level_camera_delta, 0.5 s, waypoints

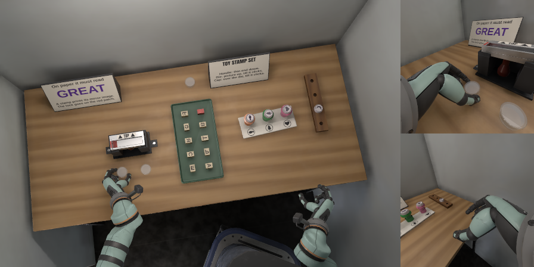R 302 1268 106, -29 71 65, 91 0 41, 32, tips 13 9 104, 12 70 106, 6 37 62. L -281 1391 178, 22 77 60, 93 2 -37, 22, tips 13 -13 105, 13 -60 105, 5 -36 62. Base. Camera 2205, -2 98 22, 100 2 0

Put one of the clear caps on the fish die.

R500500500500500500501t500500500i500501500m500500500 L501488500500500500482t501483497i502516496m500500497
